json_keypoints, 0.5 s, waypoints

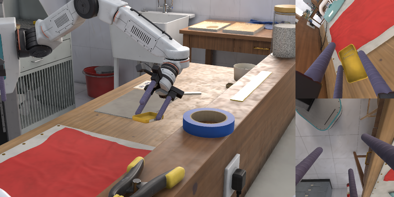R 433 33 104, 0 0 -100, 0 100 0, 116. L 729 537 117, 60 -62 -52, -80 -42 -43, 71. Camera 1926 205 590, -91 25 -33, 27 96 -1
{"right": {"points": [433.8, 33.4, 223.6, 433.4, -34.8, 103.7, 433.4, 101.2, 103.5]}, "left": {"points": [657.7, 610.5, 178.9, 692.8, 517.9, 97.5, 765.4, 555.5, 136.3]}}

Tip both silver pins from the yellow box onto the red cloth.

{"right": {"points": [433.7, 33.6, 223.6, 433.5, -34.4, 103.7, 433.5, 101.6, 103.6]}, "left": {"points": [670.7, 501.1, 165.7, 724.2, 403.4, 102.6, 786.6, 451.2, 144.3]}}
